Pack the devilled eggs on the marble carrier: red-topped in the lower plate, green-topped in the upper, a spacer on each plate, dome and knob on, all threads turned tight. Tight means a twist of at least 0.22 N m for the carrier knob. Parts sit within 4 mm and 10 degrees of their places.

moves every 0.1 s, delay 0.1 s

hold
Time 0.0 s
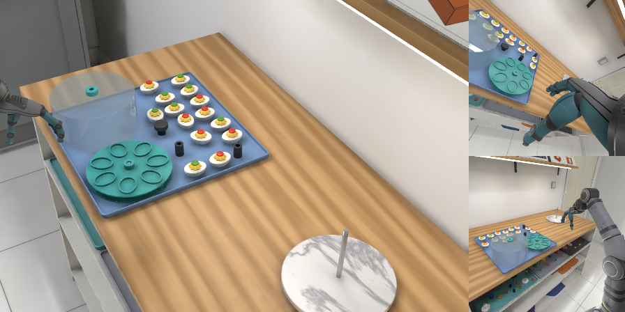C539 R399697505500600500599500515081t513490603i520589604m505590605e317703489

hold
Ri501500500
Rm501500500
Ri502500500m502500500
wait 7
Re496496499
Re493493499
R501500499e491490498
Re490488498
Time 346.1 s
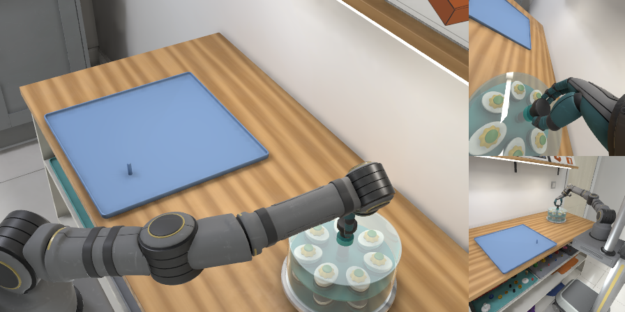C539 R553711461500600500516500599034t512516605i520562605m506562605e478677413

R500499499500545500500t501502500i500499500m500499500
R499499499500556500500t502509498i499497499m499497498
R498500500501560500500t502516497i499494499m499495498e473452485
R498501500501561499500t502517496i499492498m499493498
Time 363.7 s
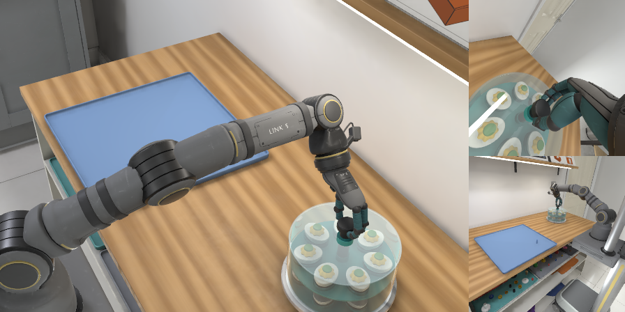C539 R553712461500600500547500412034t511515605i520561606m504561605e472664441

R499500500500445501500t501497500i500504500m500504500e479459453
R498499499500440501500t500496500i500505500m500505500
R498499500500438500500t500497500i500503500
R499499501500438500500t500499500m501502501
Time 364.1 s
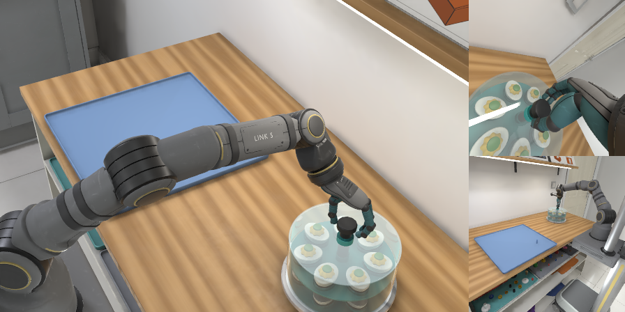C539 R553712460499600500590501456042t512511605i520566606m504565605e466651427

R499499501501438500500t500501500e495503450
R500499500501438500500
R501498499501438499500
R502497499501438499500
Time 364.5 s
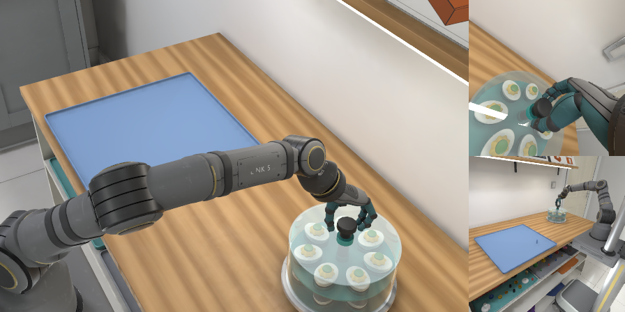C539 R552713461498600499596502526043t512512605i520567606m505567606e463650412

R502497499502438499500e524558472
R502498499502438500500
R502499498502441500500
R501500499501445500500
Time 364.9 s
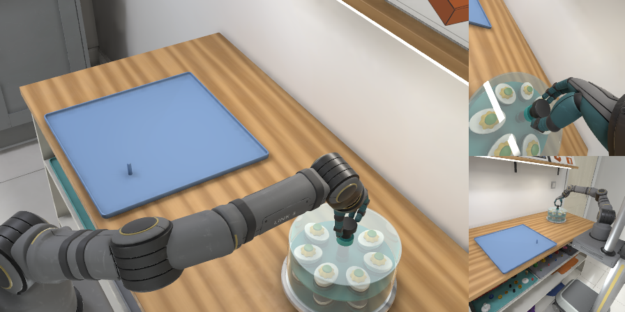C539 R553712461500600498555501583042t512512605i520567606m505566606e470666401

R499501500501457500500
R498502501501474500500
hold
hold
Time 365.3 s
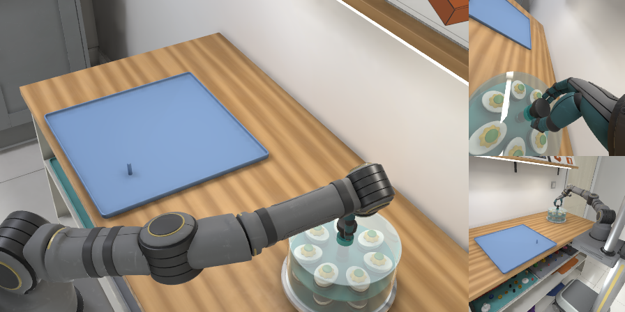C539 R553712461500600500513500599042t512512605i520567606m505566606e477677413

hold
hold
R500500500500501500500t500503500i500497500m500496500
R500499500500503500500t500505500i500495500m500494500
R500499499500507500500t500505500i500495500m500494500
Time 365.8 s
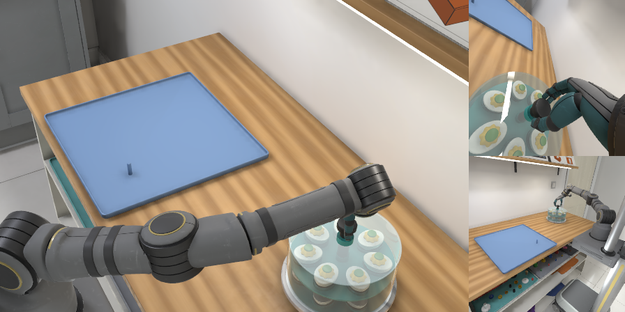C539 R552712461500600500512500599039t512513605i520565606m505564606e478677415

R500499499499514500500t500505500i500494500m500494500
R501499499499529500500t500499500i500494500m500499500
R501500499500545500500t501504499i500498499m500497498e479473460
R500500499501556500500t501511498i499496499m500494498
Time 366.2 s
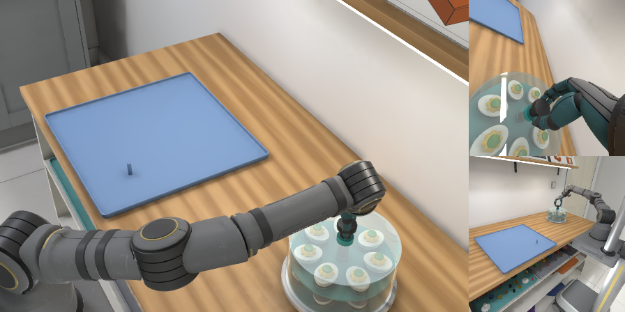C539 R553712461500600498533501594033t512515605i520561606m505561606e476674408

R499500499501560500500t502517496i499493498m500492497
R498500500501561499500t502517496i499492498e473445511
R498501501501562499500i499491498m499491497
R499500501501562499500
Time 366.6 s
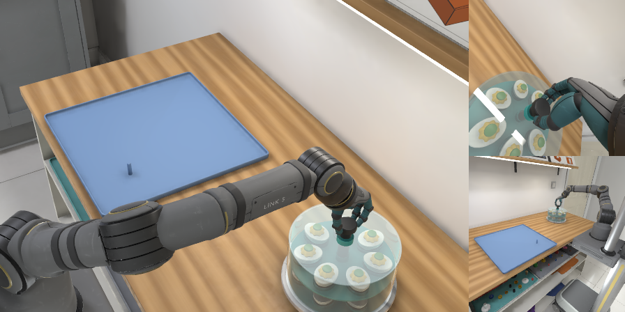C539 R553712461499600499586502551030t511518604i520561605m506560605e467659403

R500500500501562499500e491471549
R500499500500562499500t504516497
R500499500500562499500
R501499500499563499500
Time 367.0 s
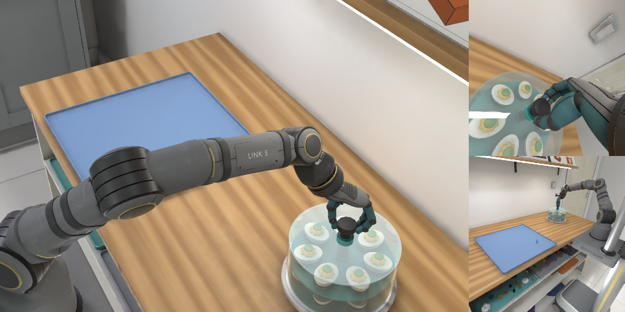C539 R552712460499600501598502482030t512518604i520561605m505559605e463648417

R501499501499562499500
R501499501499558499500t503517496m500493498e522539547
R501499501499553500500
R500500501499543500500
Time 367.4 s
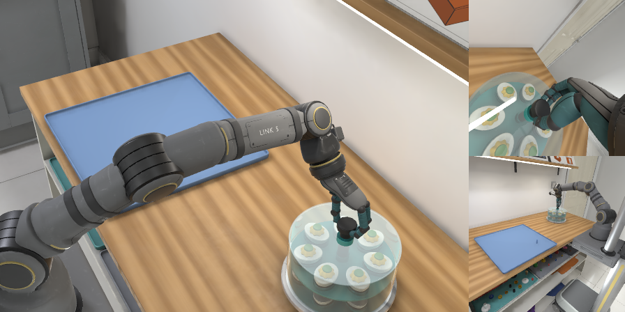C539 R553712460500600501563501422030t510516604i520559605m505559605e468655433

R499500501499527500500
Rt507518496
hold
hold
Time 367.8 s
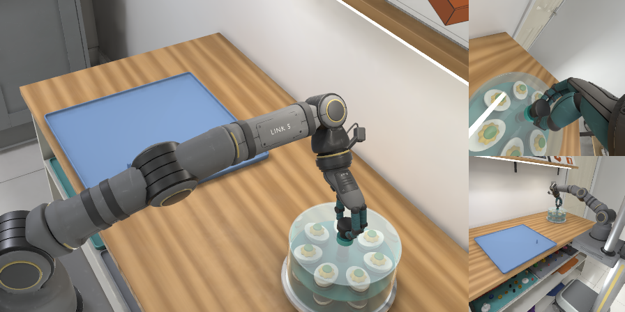C539 R552712461500600501537501407030t511517604i520560605m505559605e472667444

hold
R501500500
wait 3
R501500500500499500500t505516496m501494498
R501500501500497500500t502507499i499497499m500497499
R501500501500492500500t500499500i500501500m499500500
